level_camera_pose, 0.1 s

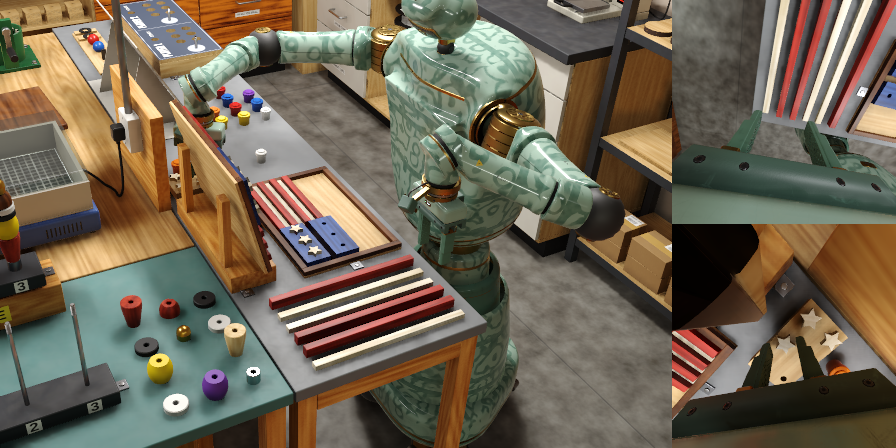R -282 1050 1701, -1 99 -10, -100 0 8, 34. L 213 939 1276, 1 100 0, -47 0 88, 60. Base. Camera 1101, 2 57 82, 100 -3 0
R429763675499599490400500508034 L553735569501600500453500588060 B500500500

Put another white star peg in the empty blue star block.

R429763675500599490400500501034
